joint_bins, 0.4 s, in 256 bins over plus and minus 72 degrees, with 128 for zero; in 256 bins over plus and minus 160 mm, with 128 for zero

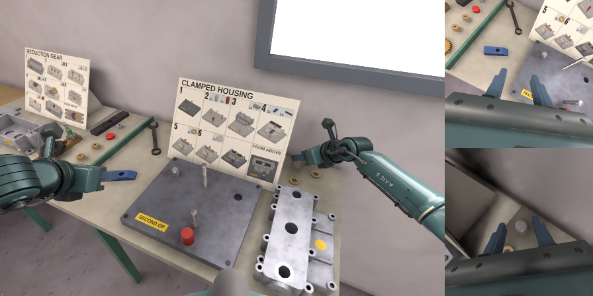R joints 46 35 -48 65 -117 42 -13, 666 -253 922, 63 32 -71, 45 -89 -1, 49. L joints 27 78 -41 134 -142 59 56, 449 296 1050, 70 -7 -71, -10 -100 0, 45. Torso joints 499. Base. Head 2 41. Camera 113 3 1434, 75 2 -66, 3 -100 0

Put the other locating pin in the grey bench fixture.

128 123 127 118 131 123 120 113 128 128 128 128 128 128 128 105 128 128 128 128 128 128
